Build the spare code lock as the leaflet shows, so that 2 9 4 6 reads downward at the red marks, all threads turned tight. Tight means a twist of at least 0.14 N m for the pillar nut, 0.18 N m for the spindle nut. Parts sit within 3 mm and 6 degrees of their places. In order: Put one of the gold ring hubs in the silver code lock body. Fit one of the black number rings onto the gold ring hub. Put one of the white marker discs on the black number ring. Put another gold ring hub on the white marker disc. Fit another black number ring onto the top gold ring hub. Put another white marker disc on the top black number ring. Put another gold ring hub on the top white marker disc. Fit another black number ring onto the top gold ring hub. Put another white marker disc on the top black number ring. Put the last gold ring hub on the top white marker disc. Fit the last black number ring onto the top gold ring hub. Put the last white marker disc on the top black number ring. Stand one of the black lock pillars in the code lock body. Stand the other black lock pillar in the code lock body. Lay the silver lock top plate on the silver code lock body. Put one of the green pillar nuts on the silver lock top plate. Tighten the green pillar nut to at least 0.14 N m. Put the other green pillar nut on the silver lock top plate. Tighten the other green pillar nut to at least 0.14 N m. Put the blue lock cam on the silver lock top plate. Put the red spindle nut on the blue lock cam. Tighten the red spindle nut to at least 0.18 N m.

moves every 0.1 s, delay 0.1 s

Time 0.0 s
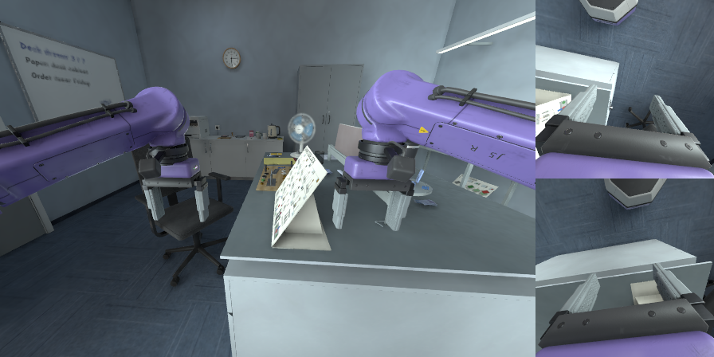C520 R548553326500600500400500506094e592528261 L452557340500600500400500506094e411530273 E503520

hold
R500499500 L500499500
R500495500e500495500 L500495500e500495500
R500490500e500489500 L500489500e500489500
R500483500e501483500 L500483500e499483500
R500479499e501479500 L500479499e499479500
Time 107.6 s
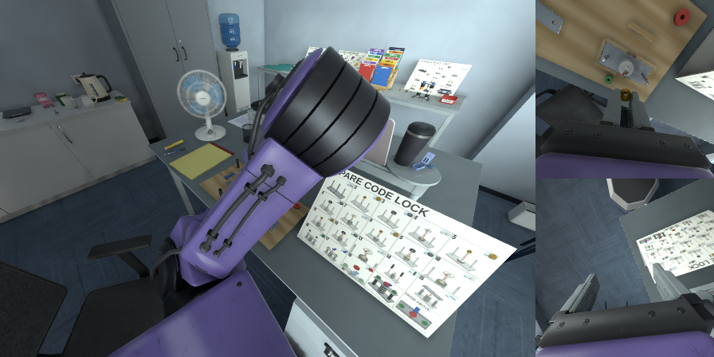C542 R609544252500600500444500583094e583519177 L495628354500600500591500458018e514519292 E556542

L506498515500483500500
L504499508500490500500
hold
hold
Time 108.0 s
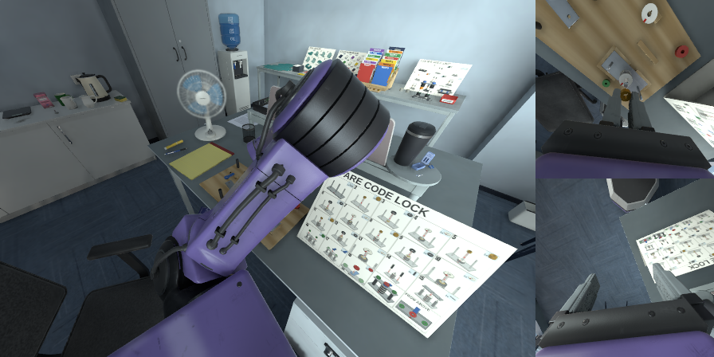C542 R609544252500600500444500583094e583519177 L498627359500600500598500482018e516522295 E556542

hold
hold
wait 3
L499513500
L499526500500499500500
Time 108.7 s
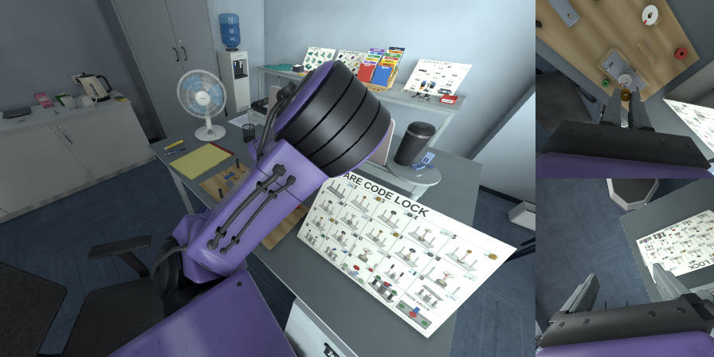C542 R609545252500600500444500583094e583519177 L498627359500600500599500483018e516522296 E556542

L499529500
L500522501
L500513500
L500509500
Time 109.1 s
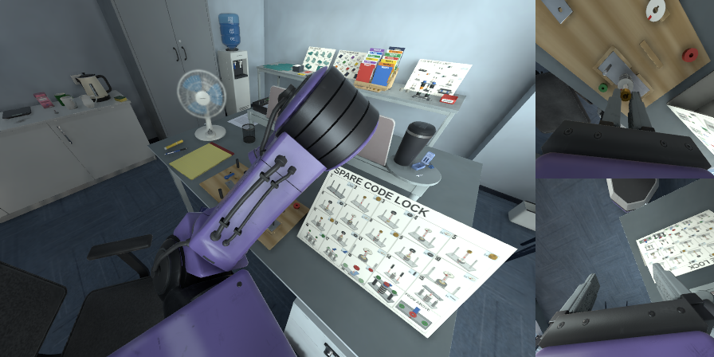C542 R609545252500600500444500583094e583519177 L498636359500600499599500484018e517524301 E556542

hold
hold
hold
hold
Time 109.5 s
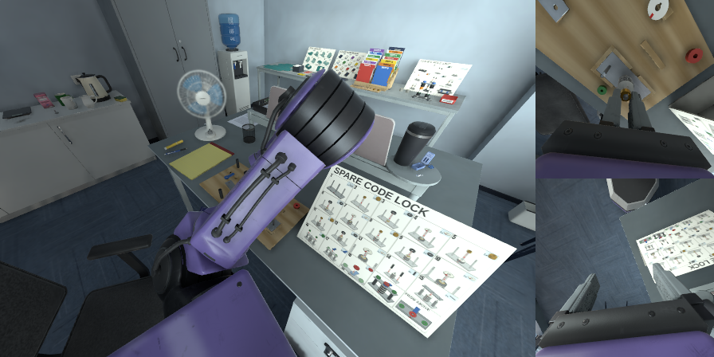C542 R609545252500600500444500583094e583519177 L498638359500600500599500484018e517525302 E556542

L500507500e504505503
L500513499
L500515500
L500510500
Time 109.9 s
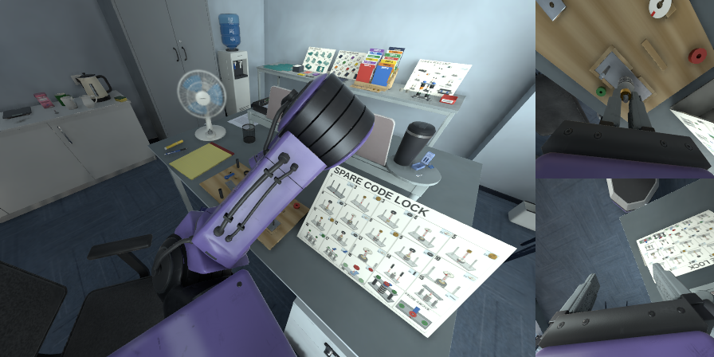C542 R609544252500600500444500583094e583519177 L498641359500600500599500484018e518526304 E556542

hold
L500501500501500500510
L500500500500500500508
hold
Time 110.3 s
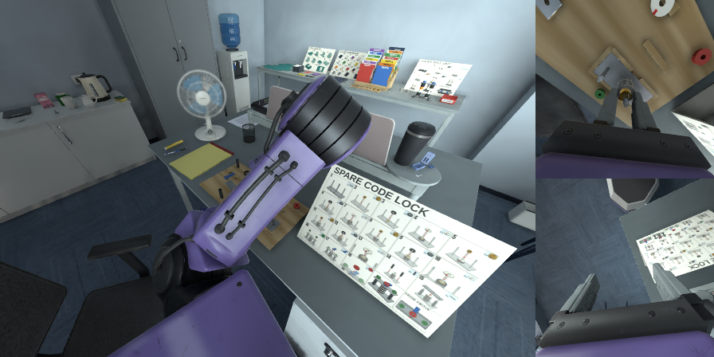C542 R609544252500600500444500583094e583519177 L498643359500600500599500484028e518527305 E556542

hold
hold
hold
L500476499
L499457503500502500520
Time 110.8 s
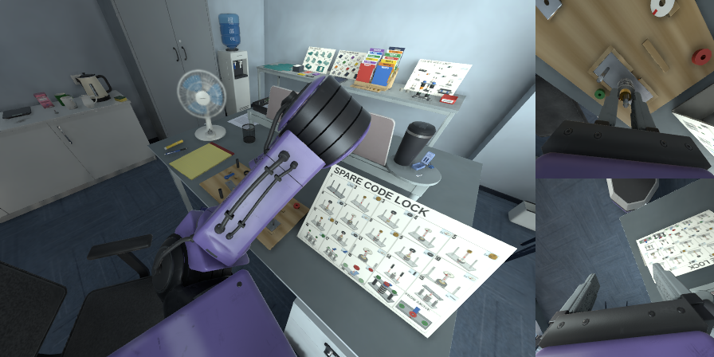C542 R609544252500600500444500583094e583519177 L498643359500600500599500484026e518527305 E556542

L493458522501514500500
L485479542500528500500
L480496558500538500500e481506550
L478502564499542500500e478511553
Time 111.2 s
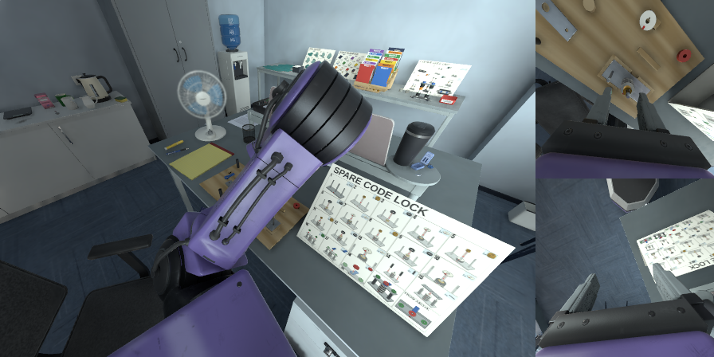C542 R609544252500600500444500583094e583520179 L496630367500600501595500469046e514523305 E556542

L478501564500542500500
L479499562501542500500
L479499561502542500500
L479502562501542500500
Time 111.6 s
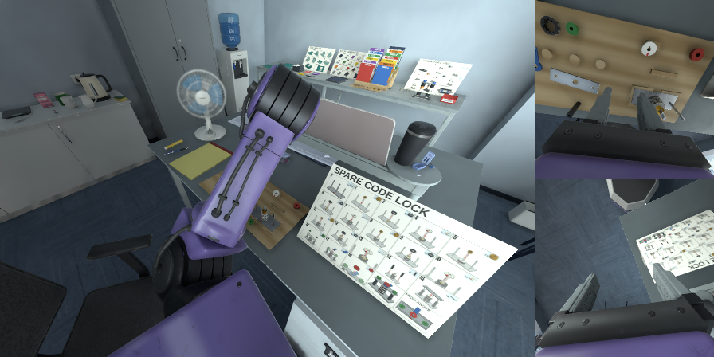C542 R609544252500600500444500583094e583519177 L487631392500600499561499421046e502529327 E556542

L479506563501542500500
L480510563501542500500
L481515561501542500500
L482521556501541500500
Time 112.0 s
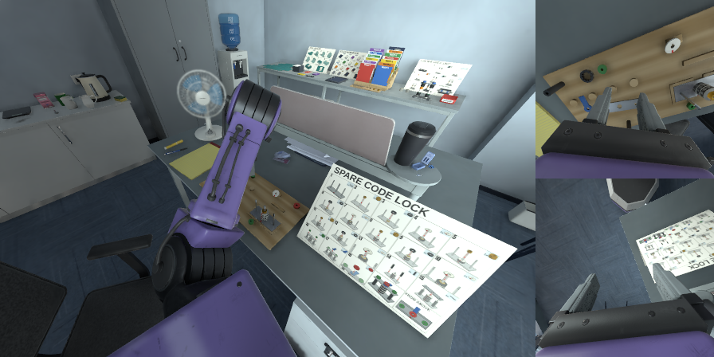C542 R609544252500600500444500583094e583519177 L480633414500600499512499401046e489541343 E556542

L485528545502537499500
L489532533502531499500
L493530520502524499500
L497523510501517500500
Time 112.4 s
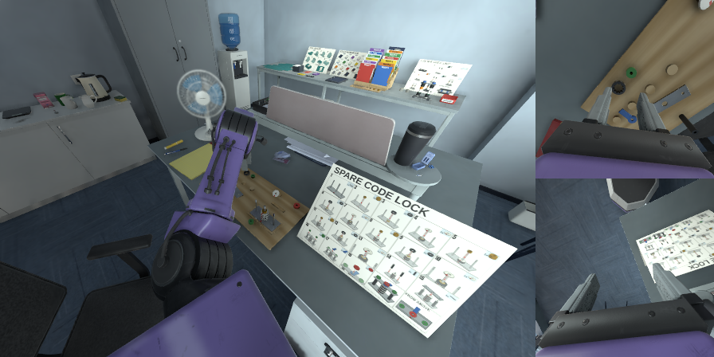C542 R609544252500600500444500583094e583519177 L475642428500600499472499404046e481556351 E556542

L500514503501510500500
L501506501
hold
hold
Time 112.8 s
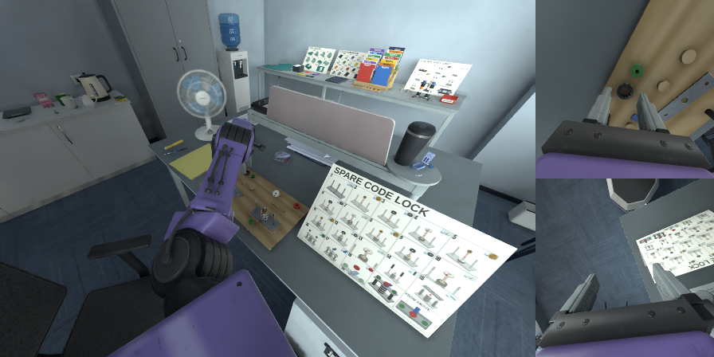C542 R609544252500600500444500583094e583519177 L474648431500600500457500410046e479563353 E556542

L500509500
L500517500
L500518499
L501511500
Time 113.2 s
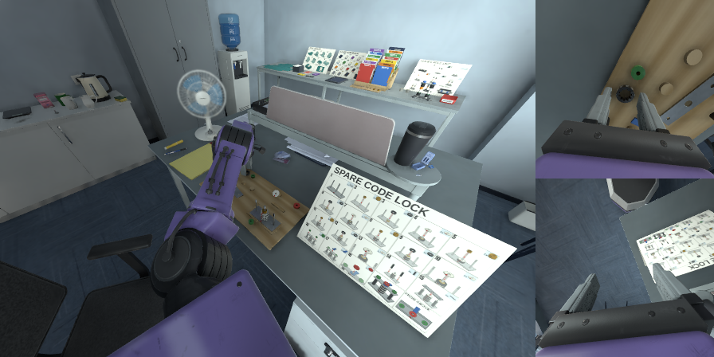C542 R609544252500600500444500583094e583519177 L474653431500600500457500410046e479566354 E556542

L501504500
hold
hold
L500500500500501500460
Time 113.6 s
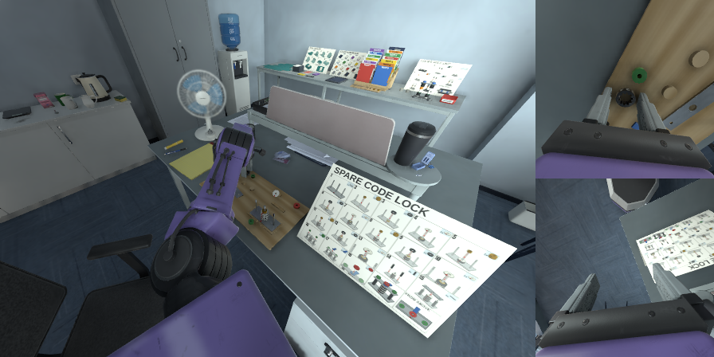C542 R609544252500600500444500583094e583519177 L474654431500600500457500410046e480566354 E556542

L500500500500501500460
L500500500500500500466
hold
hold
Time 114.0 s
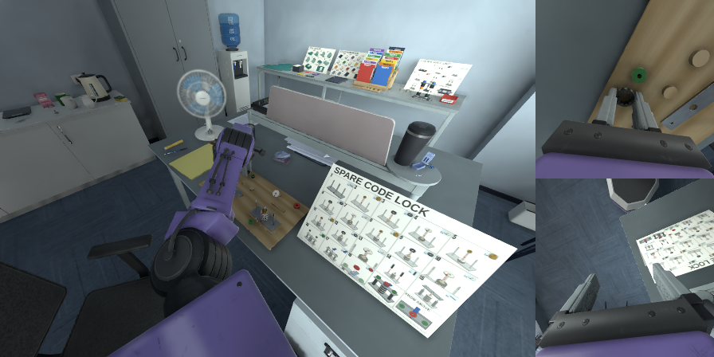C542 R609544252500600500444500583094e583519177 L474654431500600500457500410030e479566354 E556542

hold
L500476500
L501454498500502500500e503468493
L504440489500510500500e507450486
L507445476500519500500
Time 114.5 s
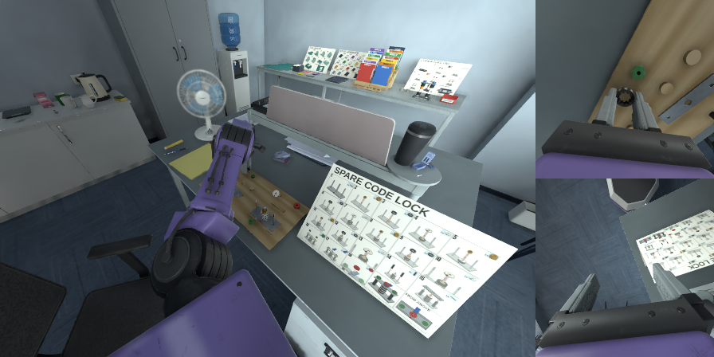C542 R609544252500600500444500583094e583519177 L475647431500600500456500410030e480561352 E556542

L513458462500526500500
L516472450499528500500
L518484443499528501500
L519491440499528501500
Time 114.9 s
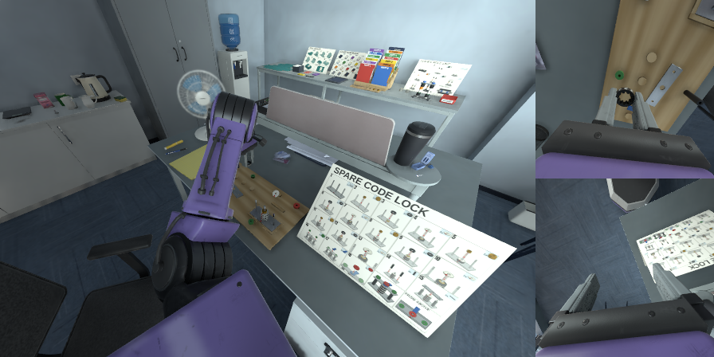C542 R609544252500600500444500583094e583519177 L479631420501600501433501426030e484540344 E556542

L520495440499528501500
L520498439498528500500
L520499440498528500500
L520500439499528500500
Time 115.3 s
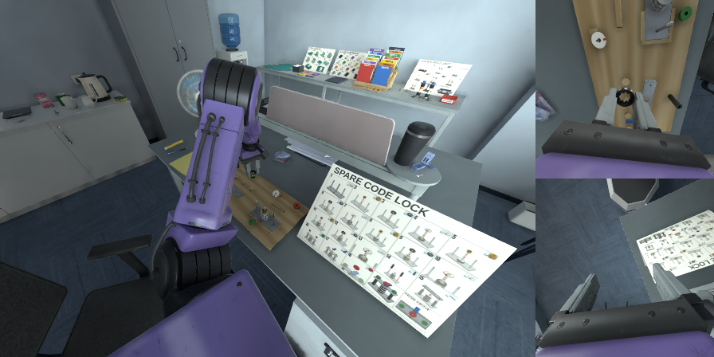C542 R609544252500600500444500583094e583519178 L486629398500600501412500453030e486524330 E556542

L521500440499528500500
L520500440499528500500
L518500447499525500500
L515500454499521500500
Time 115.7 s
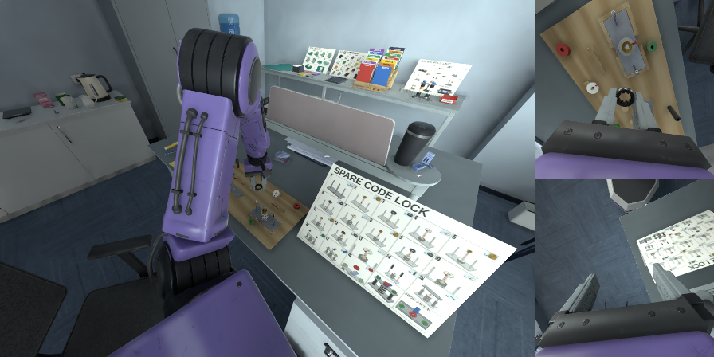C542 R609544252500600500444500583094e583519177 L493629377500600501401500486030e486515317 E556542

L512500465499516500500
L508500475499512500500
L505500486500507500500
L502500494
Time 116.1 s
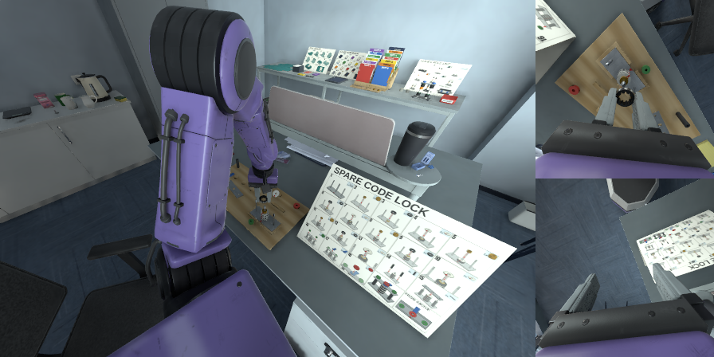C542 R609544252500600500444500583094e583519177 L498629362500600500401500510030e484510308 E556542

hold
hold
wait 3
L500508501500507500500
L500517501500512500500
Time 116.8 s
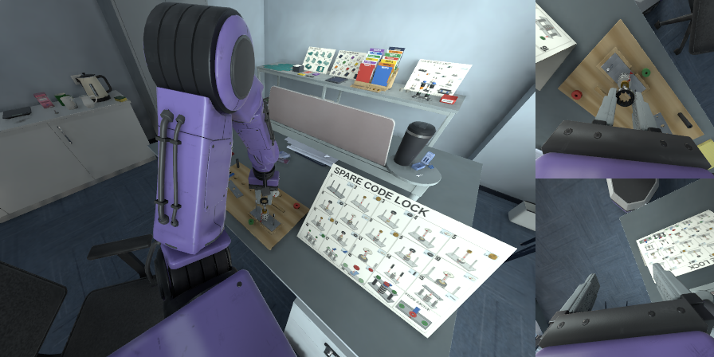C542 R609544252500600500444500583094e583519177 L498629361500600500401500511030e484510308 E556542

L500523501500511500500
L500523501
L500520500
L500517500
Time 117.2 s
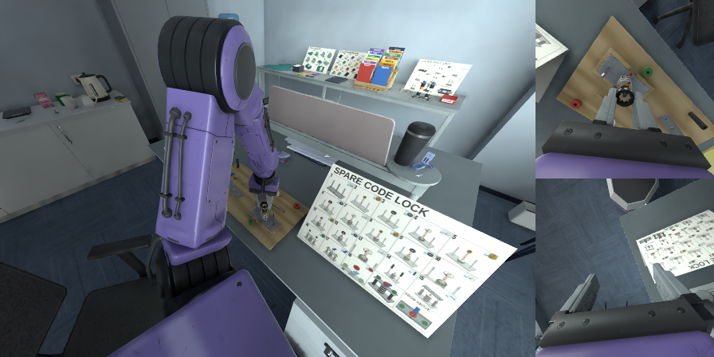C542 R609544252500600500444500583094e583519177 L498636361500600500403500523030e484513314 E556542

L500512499
L500508500
L500504500
hold
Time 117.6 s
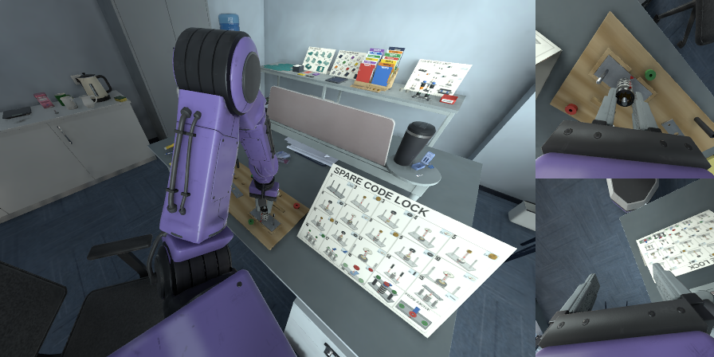C542 R609544252500600500444500583094e583519177 L498641361500600500403500523030e486515318 E556542

hold
hold
L500501499
L500503500
L500505500
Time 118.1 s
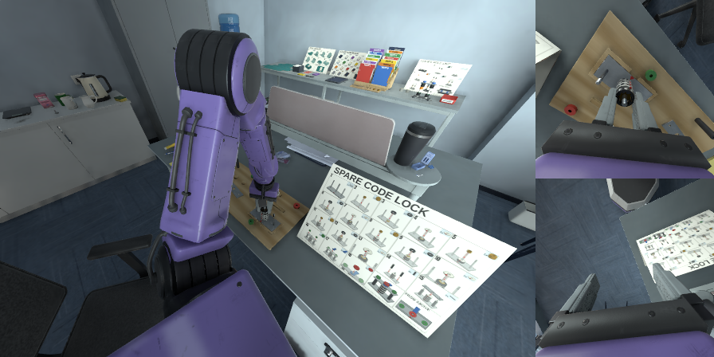C542 R609544252500600500444500583094e583519177 L498641361500600500403500523030e486515318 E556542

L500505500
hold
L500501500500500500510
L500500500500500500509
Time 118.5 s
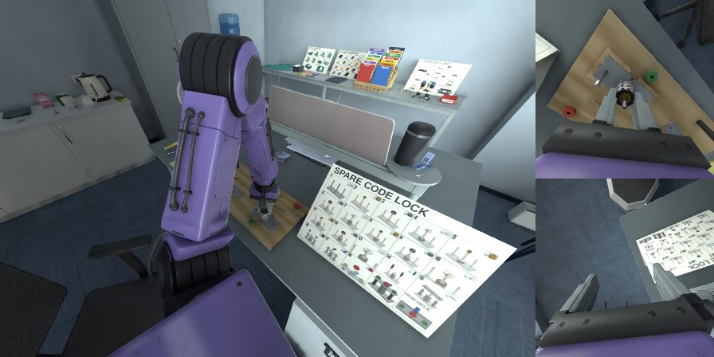C542 R609544252500600500444500583094e583519177 L498643361500600500403500523030e486516319 E556542

hold
hold
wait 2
L500483500
L501469502500502500505
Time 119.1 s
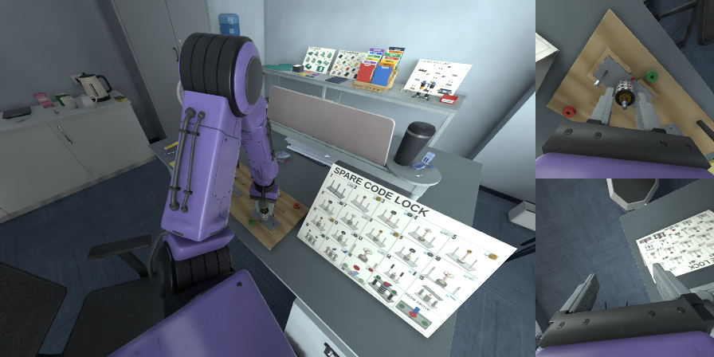C542 R609544252500600500444500583094e583519177 L498643361500600500403500523039e486516319 E556542

L506466516502508499500
L511476532504515499500
L517491547506519498500
L519503553507521497500
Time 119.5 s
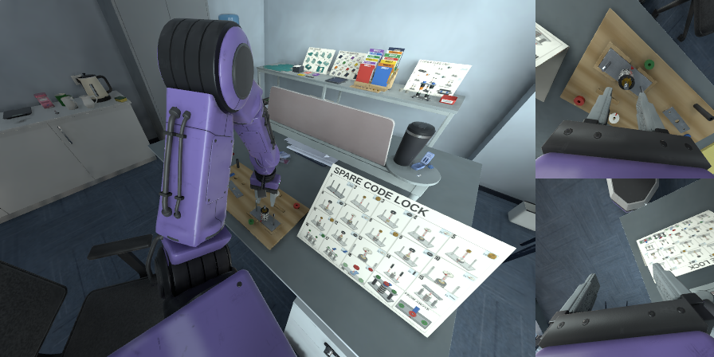C542 R609544252500600500444500583094e583519178 L500633367501600503405500531044e483513315 E556542

L520514553508521496500
L518521548509521495500
L515526537509519494500
L511529526509516493500
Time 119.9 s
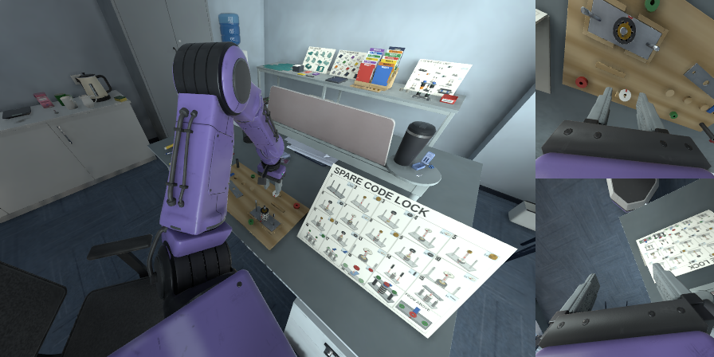C542 R609544252500600500444500583094e583519177 L507636385507599510417500555044e481520326 E556542

L507527515507512494500
L504522507506509495500
L502513502504505497500
hold
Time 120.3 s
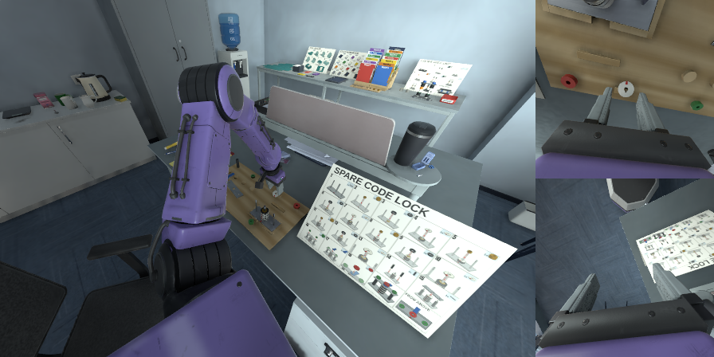C542 R609544252500600500444500583094e583519177 L510646392516597517428500569044e477528335 E556542

hold
hold
hold
hold
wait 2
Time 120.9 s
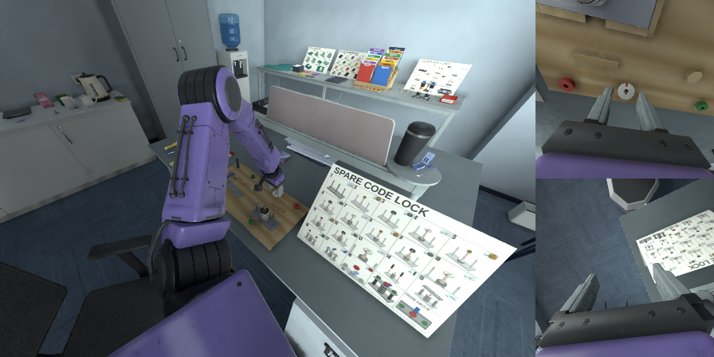C542 R609544252500600500444500583094e583519177 L510647392518597518429500570044e476528336 E556542

L500506502500501500496
L500512503
L500514504
L501511503
L501506502
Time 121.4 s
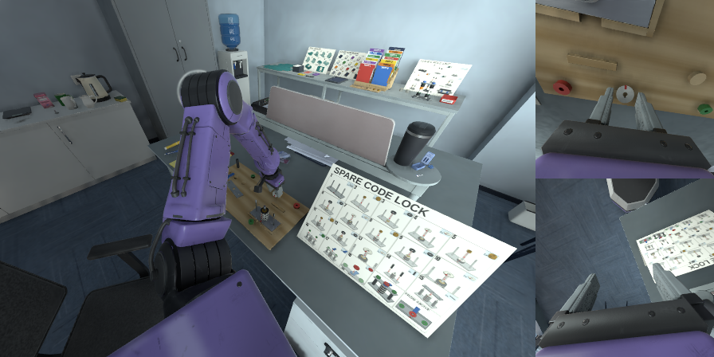C542 R609544252500600500444500583094e583519177 L510651393518597518429500571040e476531339 E556542

L501503500
hold
hold
hold
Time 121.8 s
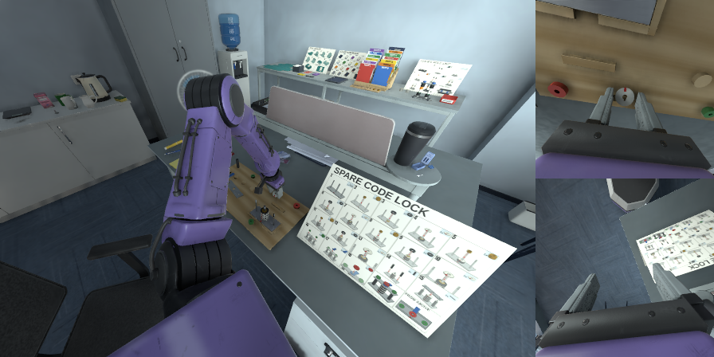C542 R609544252500600500444500583094e583519177 L511652394518597518429500571040e476532339 E556542

L500500500500500500487
hold
hold
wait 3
L500476500
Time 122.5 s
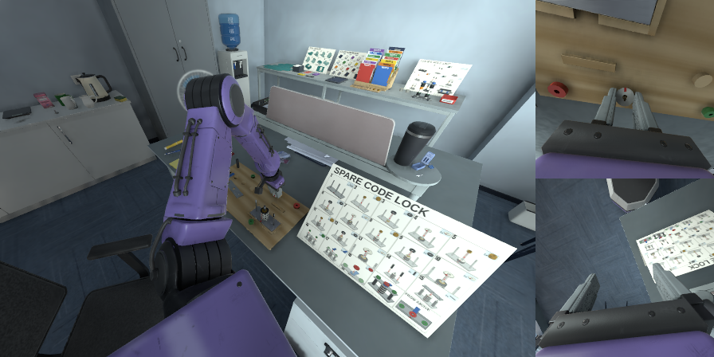C542 R609544252500600500444500583094e583519177 L511652394518597518429500571031e476532339 E556542

L499454498
L496443491496501504500
L492452479491503509500
L488466467487505514500
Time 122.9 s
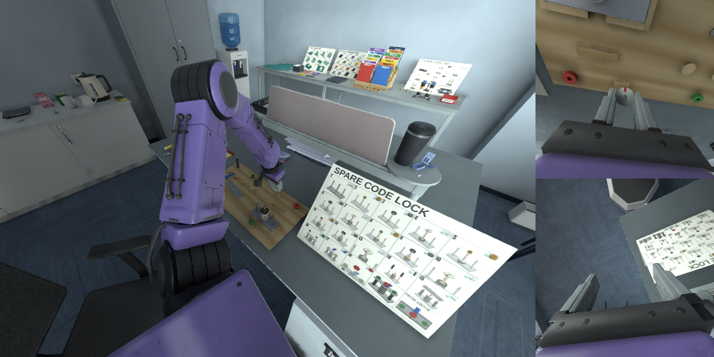C542 R609544252500600500444500583094e583519177 L510640393517597517429500571031e474525333 E556542

L484478458484505516500
L481486452483505518500
L480491449483505518500
L482495453485505517500
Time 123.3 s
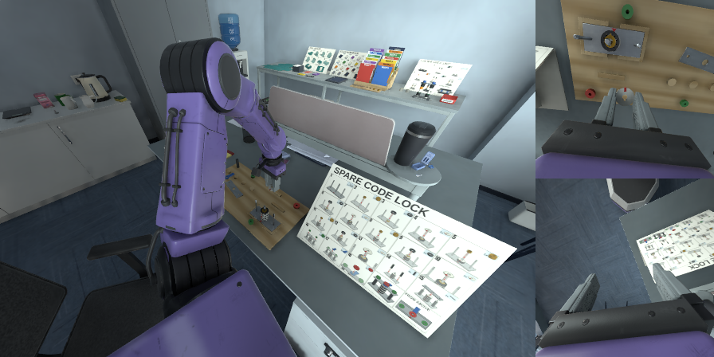C542 R609544252500600500444500583094e583519177 L504629377497600497434500576031e480517322 E556542

L485498460488504515500
L489499470492503510500
L493500478
L496500487
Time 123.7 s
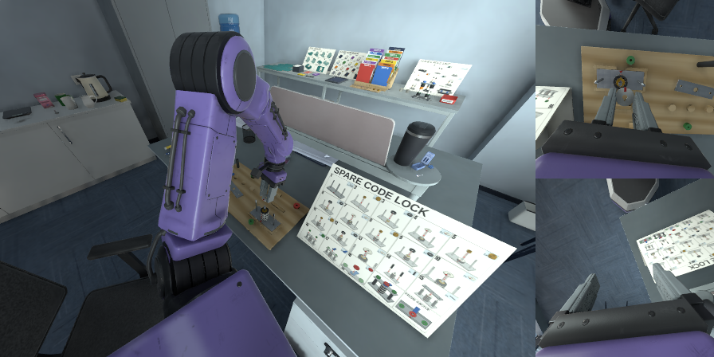C542 R609544252500600500444500583094e583519177 L499628364481597486438499578031e484516319 E556542

hold
hold
hold
hold
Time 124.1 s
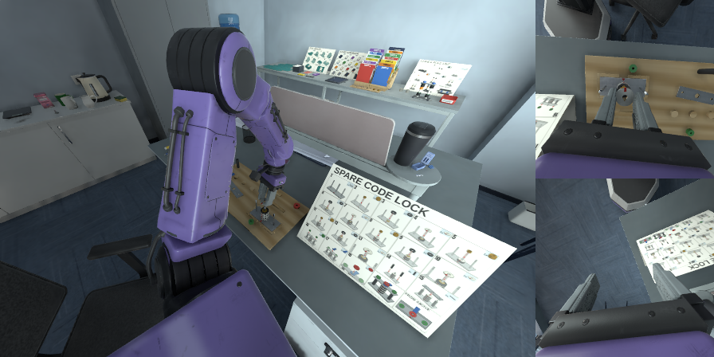C542 R609544252500600500444500583094e583519177 L498628361480597484438500579031e484515318 E556542

hold
hold
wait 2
L500511500
L499521499
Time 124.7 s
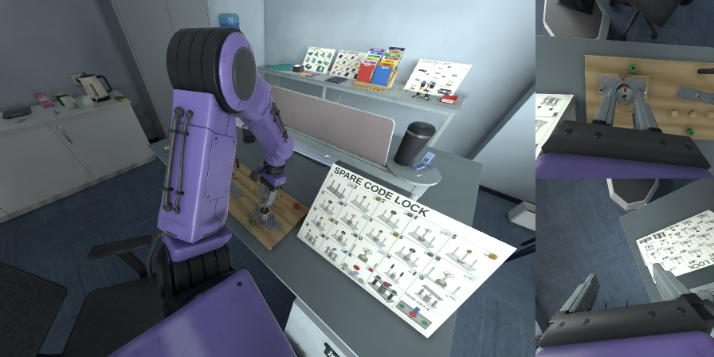C542 R609544252500600500444500583094e583519177 L498629361480597484438500579031e484515317 E556542

L499525499
L500520500
L500513500
L500508499
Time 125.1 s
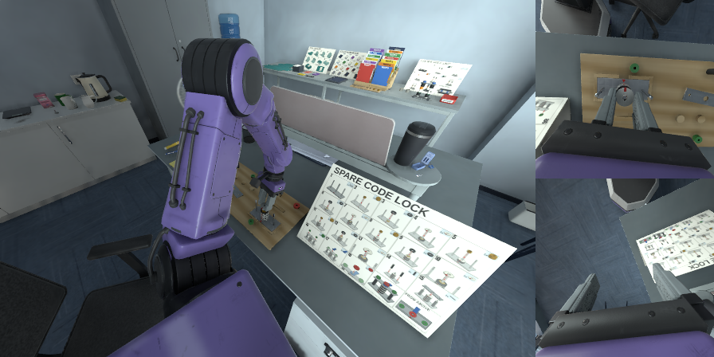C542 R609544252500600500444500583094e583519177 L498637361480597484438500579031e487518322 E556542

L500504499
hold
hold
hold
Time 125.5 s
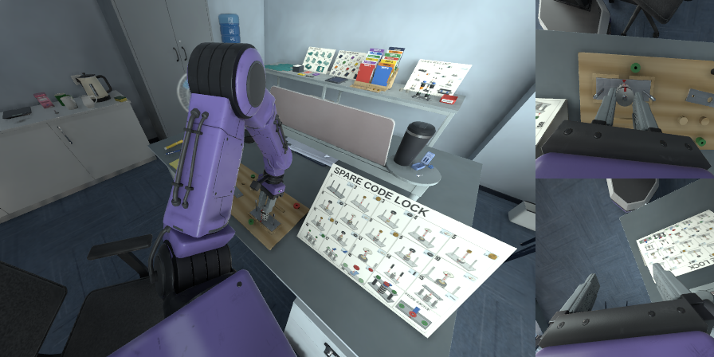C542 R609544252500600500444500583094e583519177 L498638361480597484438500579031e487519323 E556542

hold
L500502500
L500505500
L500507500
L500506500
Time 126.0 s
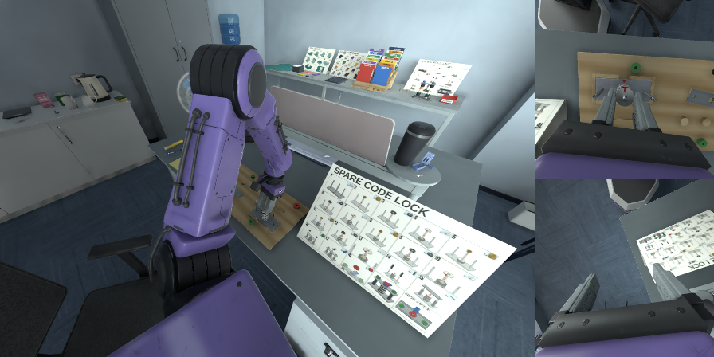C542 R609544252500600500444500583094e583519177 L498639361480597484438500579031e487519323 E556542

hold
L500501500500500500510
L500501500500500500508
hold
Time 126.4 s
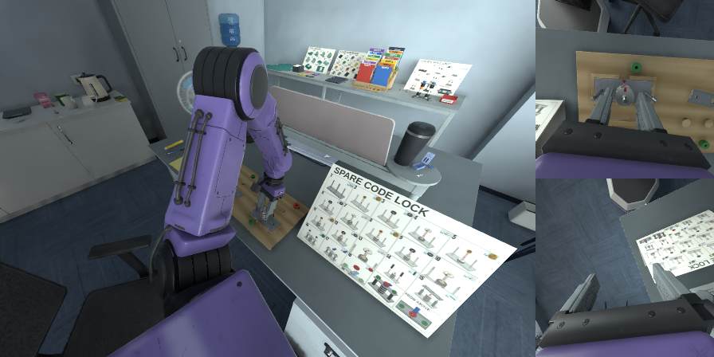C542 R609544252500600500444500583094e583519177 L498641361480597484438500579041e488520324 E556542

L500500500
hold
hold
hold
L500483500
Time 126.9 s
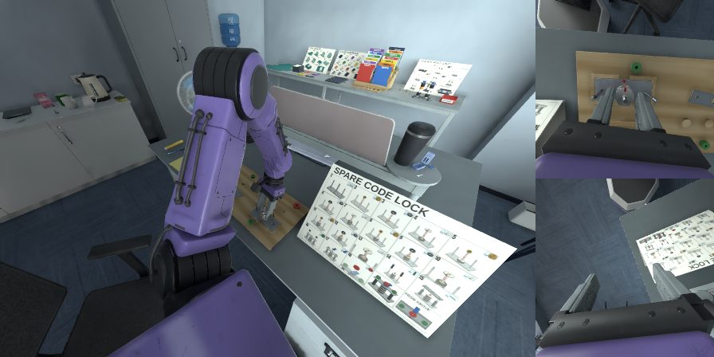C542 R609544252500600500444500583094e583519177 L498641361480597484438500579039e488520324 E556542

L498469503500499500490
L492465518502494498500
L484476536504487496500
L478488552506482494500
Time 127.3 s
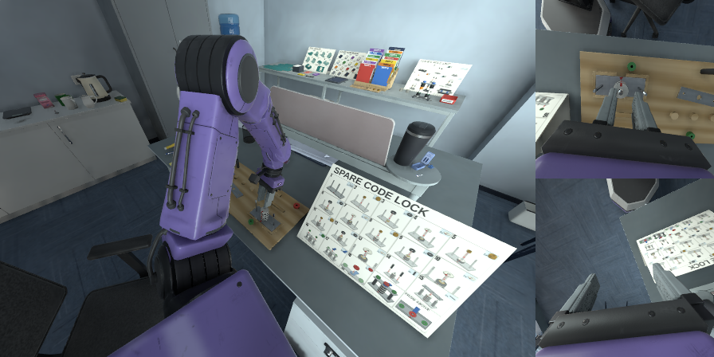C542 R609545252500600500444500583094e583519178 L497631365482597485435500576029e484517321 E556542

L475497559507481493500
L474501562509481492500
L474501561511481492500
L474500561513481493500
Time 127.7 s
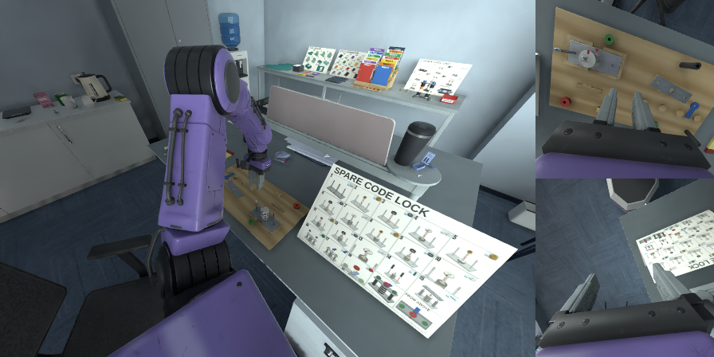C542 R609544252500600500444500583094e583519177 L488630385494599491419501558029e477520327 E556542

L474500562514481493500
L474500563514481494500
L473500564514481495500
L473500563513481496500
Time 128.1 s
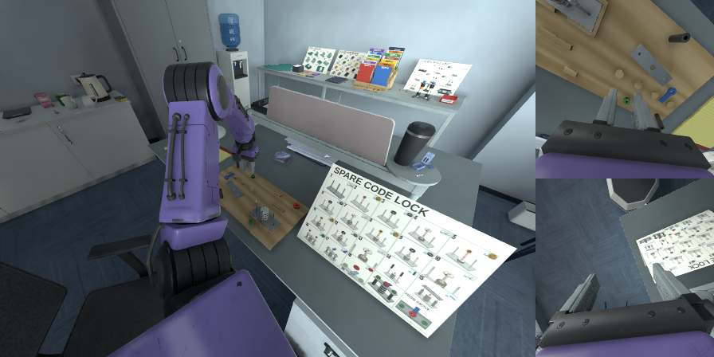C542 R609544252500600500444500583094e583519177 L477630411504600508406500534029e470528337 E556542

L472500563513481497500
L472500562512481498500
L473502561510482499500
L477508553506484500500
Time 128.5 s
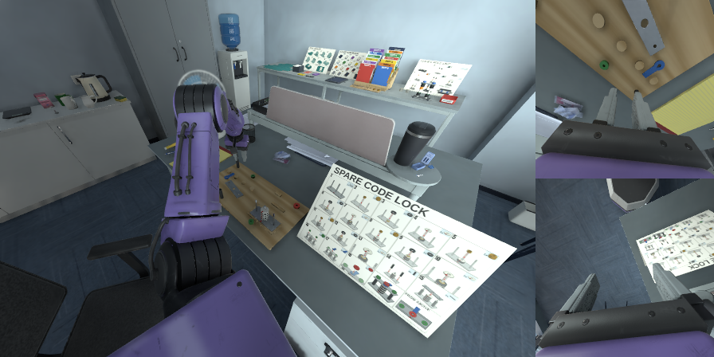C542 R609544252500600500444500583094e583519177 L468630431503598521401500514029e468537343 E556542

L480514542504486500500
L486518527502489500500
L492517515502492500500
L497512506501495500500
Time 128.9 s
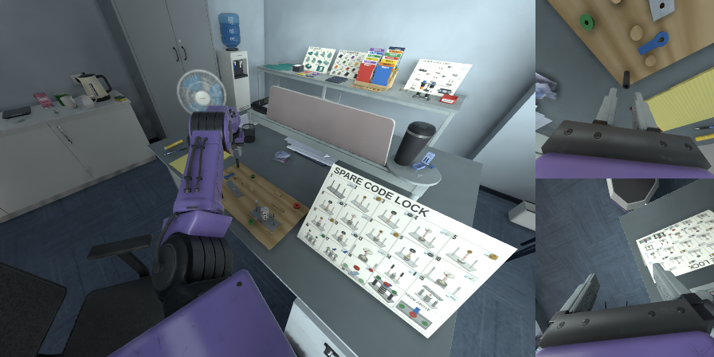C542 R609544252500600500444500583094e583519177 L461635445499597525400500497029e467553351 E556542

hold
L501501501
hold
hold
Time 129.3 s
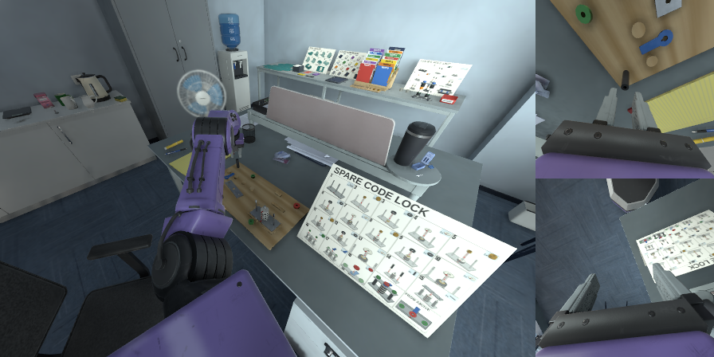C542 R609544252500600500444500583094e583519177 L461637446499597526400500494029e467557353 E556542

hold
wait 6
L501517499
L501533498
L500539498
